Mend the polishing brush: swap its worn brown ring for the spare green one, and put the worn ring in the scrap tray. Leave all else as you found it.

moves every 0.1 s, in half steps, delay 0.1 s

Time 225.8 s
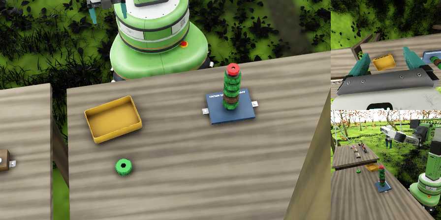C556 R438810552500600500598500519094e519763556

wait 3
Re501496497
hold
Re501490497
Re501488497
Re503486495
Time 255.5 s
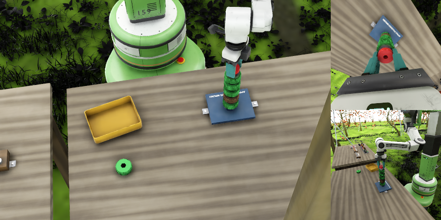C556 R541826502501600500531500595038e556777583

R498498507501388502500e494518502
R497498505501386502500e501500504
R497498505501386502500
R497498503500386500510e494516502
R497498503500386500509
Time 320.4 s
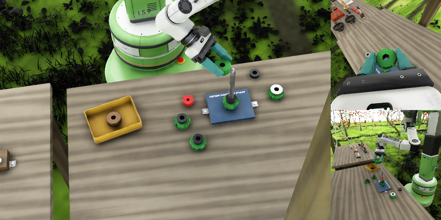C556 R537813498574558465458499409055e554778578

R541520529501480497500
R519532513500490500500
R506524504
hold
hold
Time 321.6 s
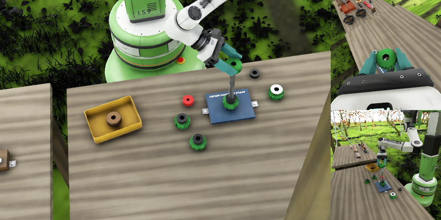C556 R543821502577557473467500406055e553782581

R500520500
R500520500
R500522500
R501536502
R501552504
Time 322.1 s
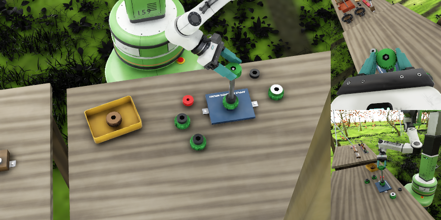C556 R543827502577557473467499406055e552785581

R501568504
R501580504
R501586504
R501586504e477542505
R501578504
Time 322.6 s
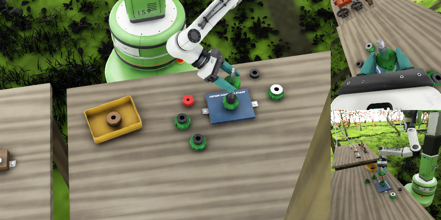C556 R543847502577557472467500406055e547794583

R501564504
R501546504
R501532504502500499525
R501518504
hold
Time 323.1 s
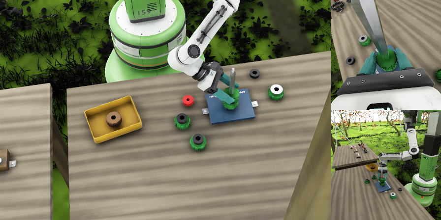C556 R543860502577557472466500406055e544799583

hold
hold
hold
hold
hold
R485490505
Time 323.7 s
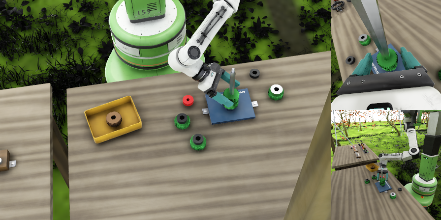C556 R544861502578557473467500406080e544799583

R466480511
R444468520
R433462528500500500482
R450470535500502500500
R480484542500506500500
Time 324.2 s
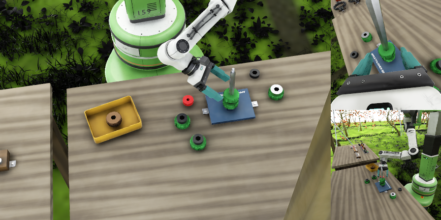C556 R531854507577557472466500406080e544799582

R521502552500510500500
R553516561500512500500
R570526566500514500500e539460595
R572528567500514500500
R572528567501516502500
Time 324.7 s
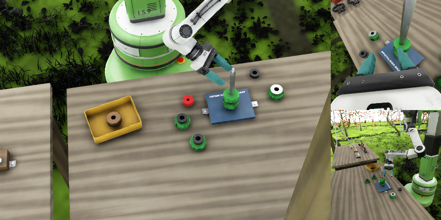C556 R541857522574557464456500410062e553790602

R572528567501516502500
R572528567500514500500
R568526562500514500500
R553520548502512499500
R534512533500508500500
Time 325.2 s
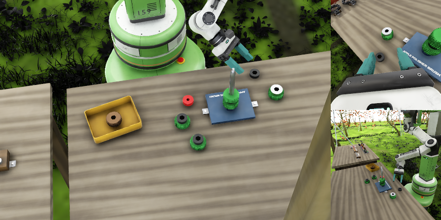C556 R560864539568557454445500417062e557776620

R516506516
hold
R500500500
hold
hold
R506514494
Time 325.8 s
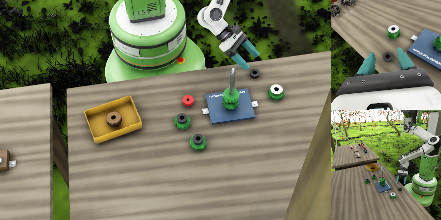C556 R563865543567557453443500418062e557774623

R515532489
R519542488e492528488
R519544488e492528488
R515540489e491528486
R510532493e494520489
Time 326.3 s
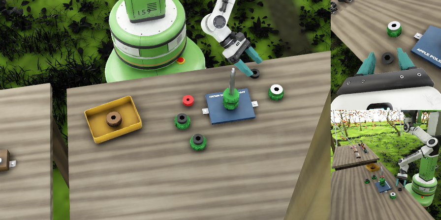C556 R568875540567557453443500418062e555781619

R505516496e496510495
hold
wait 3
R500498500500500500469
hold
hold
